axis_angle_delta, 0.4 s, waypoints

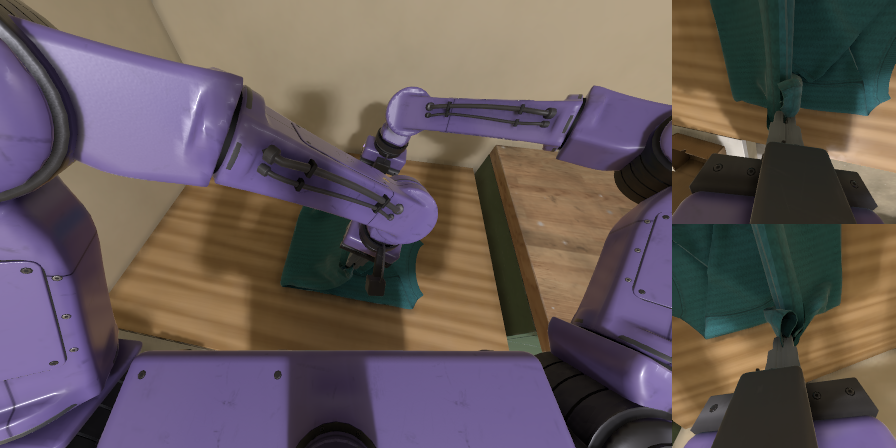R 525 -82 164, 5 24 -97, 21 95 24, 3. L 309 -39 160, 5 23 -97, -33 -91 -24, 4. Base. Head 0 58. Camera 119 0 608, 53 0 -85, 0 -100 0

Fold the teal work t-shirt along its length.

right position: 0.9 4.2 0.0; rotation: 0.04 -0.08 1.00 4.5; gripper: 0.0
left position: 0.6 2.5 0.0; rotation: 0.05 0.01 1.00 4.3; gripper: 0.0
base: -0.3 0.0 -3.9
